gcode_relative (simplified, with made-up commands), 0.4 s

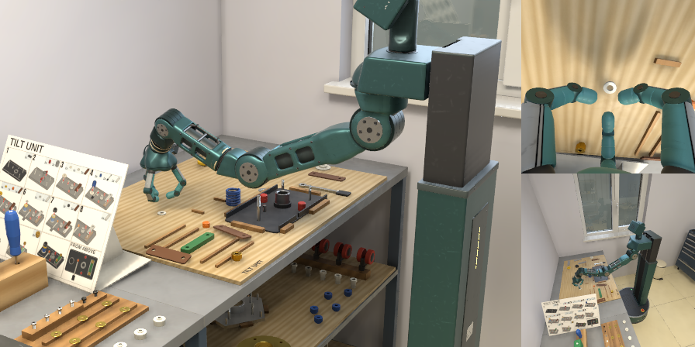R 702 24 835, -1 0 -100, -93 37 1, 32, tips 0 -25 137, 20 12 136, -21 12 136. Base. Camera -614 1667 1629, 49 -81 -33, -86 -52 0

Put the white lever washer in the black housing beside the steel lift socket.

G91 G1 X-1.0 Y0.1 Z-18.9 A-0.4 B-0.3 C0.0 S32.0
